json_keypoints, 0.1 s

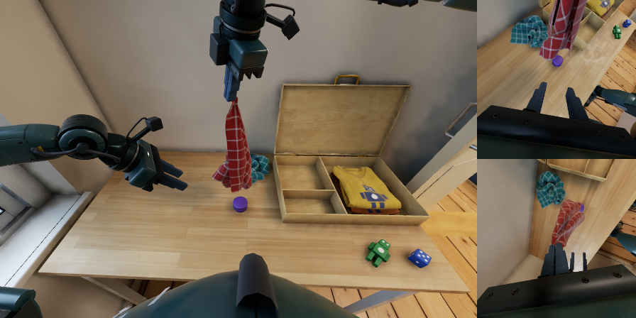R 489 50 1168, 27 19 -94, -80 -50 -33, 1. L 405 178 978, 30 -50 -81, -86 -52 1, 39. Base. Head 4 42. Camera 113 6 1320, 74 5 -67, 7 -100 0
{"right": {"points": [456.9, 27.3, 1281.6, 497.8, 55.5, 1171.9, 480.9, 45.0, 1164.9]}, "left": {"points": [369.1, 238.8, 1075.0, 379.7, 163.3, 977.8, 429.8, 193.5, 977.5]}, "base": [0.0, 0.0, 0.000], "head": [0.070, 0.732]}

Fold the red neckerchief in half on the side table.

{"right": {"points": [465.4, 32.1, 1281.4, 507.6, 59.3, 1172.0, 490.4, 51.8, 1165.3]}, "left": {"points": [367.0, 233.5, 1063.2, 379.0, 153.7, 969.6, 429.4, 183.5, 969.0]}, "head": [0.069, 0.732]}
